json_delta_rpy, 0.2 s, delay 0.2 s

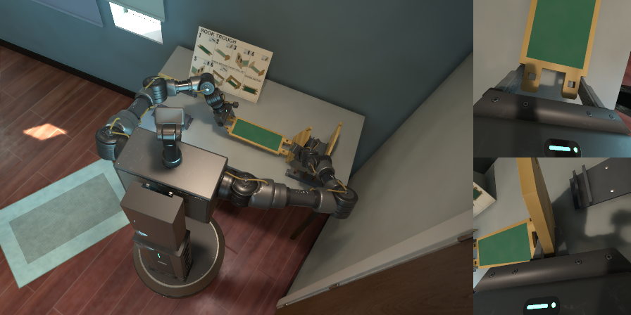R 530 -439 67, 62 27 -74, -2 -93 -36, 12. L 544 -79 51, -1 -48 -88, -100 2 0, 97. Base. Camera -431 -277 1569, 47 6 -88, 32 -94 10

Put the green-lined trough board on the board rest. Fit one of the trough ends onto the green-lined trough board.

{"right": {"position": {"x": 1.5, "y": -0.1, "z": -0.4}, "rotation": {"roll": 0.1, "pitch": 0.2, "yaw": 0.0}, "grip": 0.00}, "left": {"position": {"x": 0.0, "y": 0.4, "z": -0.2}, "rotation": {"roll": -2.0, "pitch": 0.1, "yaw": 0.0}, "grip": 0.79}}
